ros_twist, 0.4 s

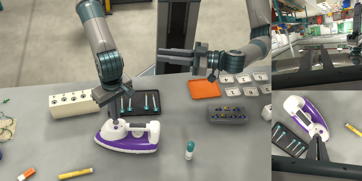R 799 -290 1020, -1 -1 -100, 63 -78 0, 5. L 615 -128 1143, -15 -99 -1, 99 -15 0, 24. Camera 1455 -178 1916, -65 -4 -76, -3 100 -2

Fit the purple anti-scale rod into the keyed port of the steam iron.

right_twist: {linear: {x: 0.001, y: 0.001, z: -0.023}, angular: {x: 0.00, y: 0.00, z: 0.00}}
right_gripper: {position: 0.000}
left_twist: {linear: {x: 0.000, y: 0.001, z: 0.000}, angular: {x: 0.00, y: 0.00, z: 0.00}}
left_gripper: {position: 0.024}
